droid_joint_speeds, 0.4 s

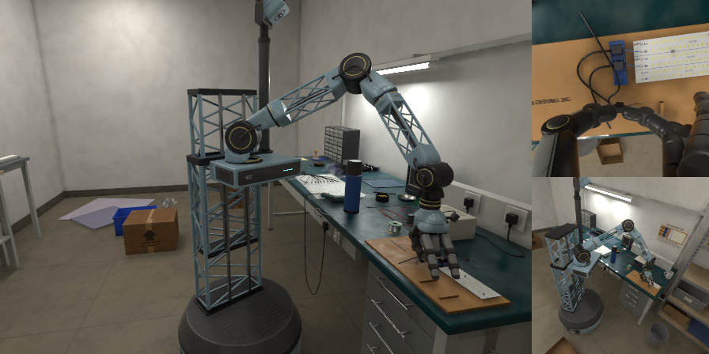R joints -43 57 -33 94 44 42 24, 728 250 45, 0 1 -100, 81 -59 0, 6, tips 0 -17 159, 30 119 161, 0 12 160, -30 119 162. Torso joints 512. Base. Camera 1114 -715 548, -76 60 -25, 62 78 0

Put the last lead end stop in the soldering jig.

[0.12, 0.13, -0.07, -0.30, 0.02, 0.18, 0.17, 1.00, 0.000, 0.000, 0.000, 0.000, 0.000, 0.000, 0.000, 0.000, 0.000, 0.000, 0.000, 0.000, -0.003, 0.000, 0.000, 0.000]
